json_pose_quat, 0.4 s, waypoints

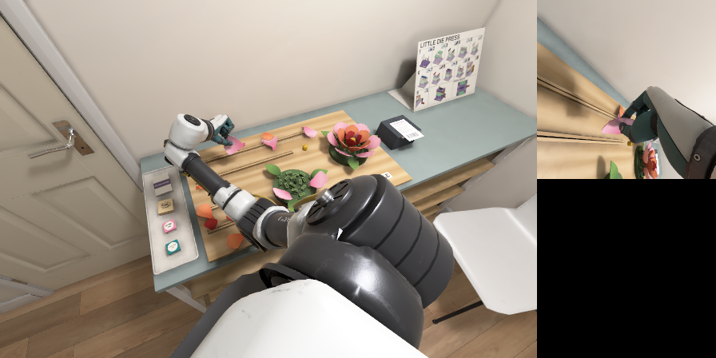R 499 -449 141, -29 -43 -86, 67 -73 14, 0, tips 14 36 123, 17 50 125, 7 45 63, -10 42 56, -22 42 51. Base. Head -53 53. Camera 37 -64 691, 36 -48 -80, -80 -60 0
{"arm": {"position": [0.499, -0.449, 0.141], "rotation": [0.157, 0.905, 0.330, -0.217], "gripper": 0.000, "thumb": [0.014, 0.036, 0.123], "index": [0.017, 0.050, 0.125], "middle": [0.007, 0.045, 0.063], "ring": [-0.010, 0.042, 0.056], "little": [-0.022, 0.042, 0.051]}, "base": [0.000, 0.000, 0.000], "head": [-0.926, 0.919]}

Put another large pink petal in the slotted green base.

{"arm": {"position": [0.476, -0.459, 0.136], "rotation": [0.070, 0.906, 0.373, -0.189], "thumb": [0.014, 0.043, 0.121], "index": [0.018, 0.045, 0.123], "ring": [-0.010, 0.043, 0.056], "little": [-0.021, 0.042, 0.051]}}
